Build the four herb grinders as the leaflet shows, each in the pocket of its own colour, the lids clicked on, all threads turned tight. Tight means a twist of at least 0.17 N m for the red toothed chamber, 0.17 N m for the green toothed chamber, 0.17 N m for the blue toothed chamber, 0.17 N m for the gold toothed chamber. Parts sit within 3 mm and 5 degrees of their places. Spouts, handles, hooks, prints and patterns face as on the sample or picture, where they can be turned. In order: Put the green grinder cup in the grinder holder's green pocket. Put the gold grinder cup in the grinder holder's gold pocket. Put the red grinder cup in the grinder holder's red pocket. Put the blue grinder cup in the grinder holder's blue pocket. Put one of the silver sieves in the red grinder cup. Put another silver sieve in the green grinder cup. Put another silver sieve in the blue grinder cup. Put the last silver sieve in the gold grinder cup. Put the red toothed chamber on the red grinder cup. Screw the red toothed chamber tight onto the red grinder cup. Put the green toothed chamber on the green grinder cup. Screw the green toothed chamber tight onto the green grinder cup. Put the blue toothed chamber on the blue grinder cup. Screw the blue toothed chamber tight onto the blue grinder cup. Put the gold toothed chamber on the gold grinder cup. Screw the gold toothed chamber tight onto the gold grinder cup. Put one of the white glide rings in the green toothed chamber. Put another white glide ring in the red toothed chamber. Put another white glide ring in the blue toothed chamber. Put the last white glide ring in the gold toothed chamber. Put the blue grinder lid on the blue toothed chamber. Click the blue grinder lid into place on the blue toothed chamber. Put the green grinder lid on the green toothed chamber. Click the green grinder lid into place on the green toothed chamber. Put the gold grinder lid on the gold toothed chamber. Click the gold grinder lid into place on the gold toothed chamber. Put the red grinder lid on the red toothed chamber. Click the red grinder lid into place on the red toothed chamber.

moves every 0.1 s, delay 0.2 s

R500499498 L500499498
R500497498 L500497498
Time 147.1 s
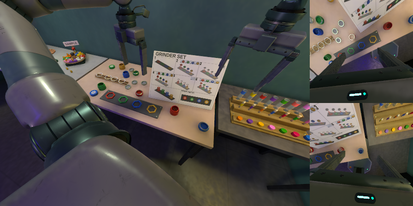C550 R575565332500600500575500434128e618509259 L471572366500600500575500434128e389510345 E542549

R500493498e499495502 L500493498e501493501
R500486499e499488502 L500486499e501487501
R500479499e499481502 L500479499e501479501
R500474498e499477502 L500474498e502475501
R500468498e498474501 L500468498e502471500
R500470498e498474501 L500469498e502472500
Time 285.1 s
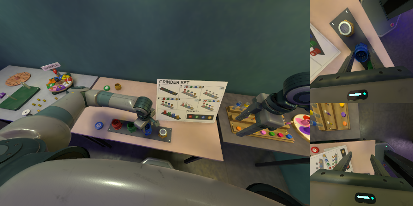C556 R598620298500600500463500407074e663549244 L483667313500600500448500415055e400606328 E510555

L498507499501498500500
L499503500501516500500
L499501500500535500500e501484511
L499501500500554500500
L499501499500565500500e503472518
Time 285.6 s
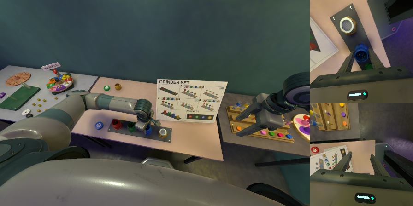C556 R598620298500600500463500407074e663549244 L483670313500600500446500416055e400606328 E510555

L499501499500570500500
L498501499500572500500e506471518
L498501499500572500500
L498501499500572500500e508470517
L498501499500572500500
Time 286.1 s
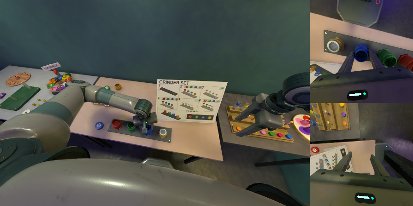C556 R598620298500600500463500407074e663550244 L483670313500600500401500512055e402594336 E510555

L498501499500572500500e512469516
L498501499500572500500
L498501499500572500500e514469515
L498501499500572500500
L498501499501572500500e519466514
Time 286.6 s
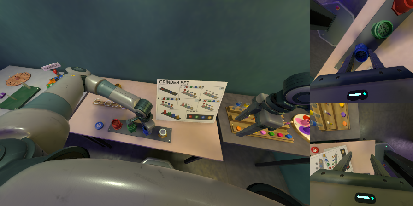C556 R598620298500600500463500407074e663550244 L483670313500600500467500594055e407581343 E510555

L498501499501572500500
L498501500501572501500
L498501500501572501500e524468511
L498501500501572501500
L498501500501572500500e529464509
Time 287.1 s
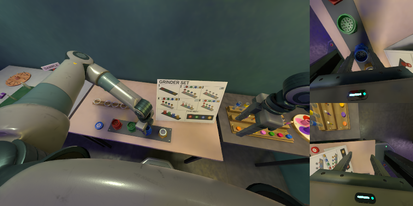C556 R598620298500600500463500407074e663550244 L483670312501600500562500579055e415567348 E510555

L498501500501572500500
L498501500501572501500
L498501500501571501500e540465504
L498501500501571501500
L499501500501571501500e548463500
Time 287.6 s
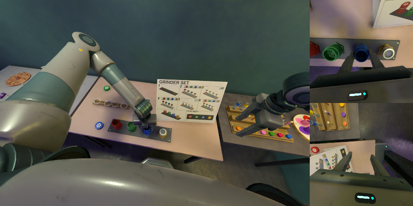C556 R598620298500600500463500407074e663550244 L483670312501600500595499468055e429551352 E510555

L499501500501571501500e543470498
L499501500501569500500e528480498
L498501500501563500500e512492499
L498501500501555500500e504498500
L498501499501537500500e502502500
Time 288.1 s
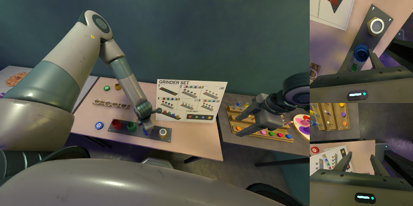C556 R598620298500600500463500407074e663550244 L483670313500600500527500404055e443539352 E510555

hold
hold
L499501499500501501500
hold
hold
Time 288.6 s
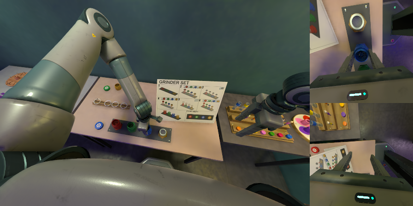C556 R598620298500600500463500407074e663550244 L483670313501600500485500401055e443539351 E510555

hold
L500501499501482500510e467529503
Re500500501 L500501499501463500508e436556502
L498501499500445500500e418576496
L496499500500437499500e434568489
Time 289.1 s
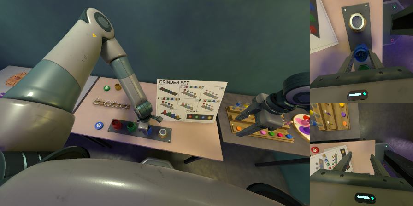C556 R597620298500600500463500407074e662549244 L483670312500600500503500400063e434547352 E510555

L497499500500432500500e454552488
L499499500501430500500
L500499499501429500500
L500500499501429499500e479533488
L499500499500428499500
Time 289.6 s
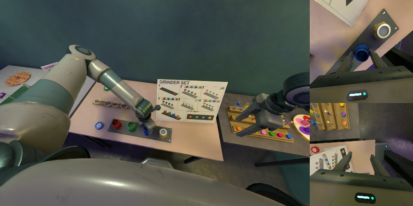C556 R598620298500600500463500407074e663549244 L483670313499600500581500442063e413571347 E510555

L499500500500428499500
L498500499500429500500e485530486
L499500499500429500500
L499499499500429500500
L500499499501428499500e489528485
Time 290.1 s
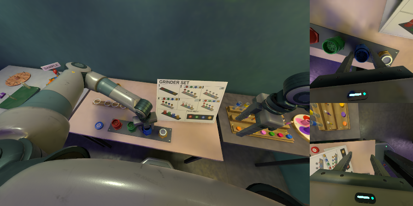C556 R598620298500600500463500407074e663549244 L483670312500600500588500547063e406585341 E510555

L499499500501429500500
L499500499501429500500e493525486
L499500499500432500500e494520488
L499500499500436499500
L499499500500437499500
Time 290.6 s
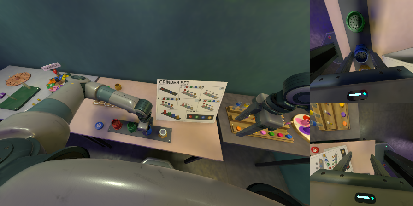C556 R598620298500600500463500407074e663549244 L483670312500600500486500599063e402597334 E510555

L499499499501434500500e496525484
L499499499501431500500
L500500499501430500500
L499500499500429500500e499528480
L499500499500429500500
